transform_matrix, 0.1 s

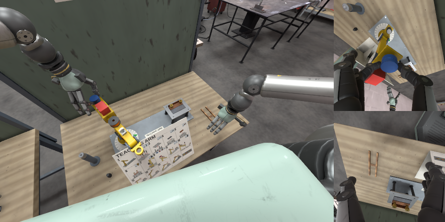R 375 -421 216, 15 -8 -99, -48 87 -14, 126, tips 0 -86 138, 23 85 140, 0 85 140, -23 84 140. L 565 199 407, -9 -23 -97, 89 -45 2, 32, tips 0 25 144, 23 -78 145, 0 -24 146, -23 -82 144. Base. Camera 123 -22 836, 54 -16 -83, -28 -96 0
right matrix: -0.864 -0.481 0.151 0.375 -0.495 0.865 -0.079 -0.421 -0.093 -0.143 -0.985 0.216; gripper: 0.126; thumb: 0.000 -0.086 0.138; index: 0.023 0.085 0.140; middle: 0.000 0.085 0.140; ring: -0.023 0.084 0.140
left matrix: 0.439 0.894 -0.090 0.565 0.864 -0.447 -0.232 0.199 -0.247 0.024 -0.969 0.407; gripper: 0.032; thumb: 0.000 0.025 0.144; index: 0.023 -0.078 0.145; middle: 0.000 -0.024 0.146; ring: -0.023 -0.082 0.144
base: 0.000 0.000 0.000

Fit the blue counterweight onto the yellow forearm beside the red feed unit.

right matrix: -0.864 -0.481 0.151 0.375 -0.495 0.865 -0.080 -0.421 -0.092 -0.144 -0.985 0.216; thumb: 0.000 -0.087 0.138; ring: -0.023 0.085 0.140
left matrix: 0.438 0.894 -0.091 0.565 0.864 -0.447 -0.231 0.199 -0.247 0.022 -0.969 0.405; gripper: 0.017; thumb: 0.000 -0.002 0.132; index: 0.023 -0.079 0.145; middle: 0.000 0.017 0.124; ring: -0.023 -0.081 0.144
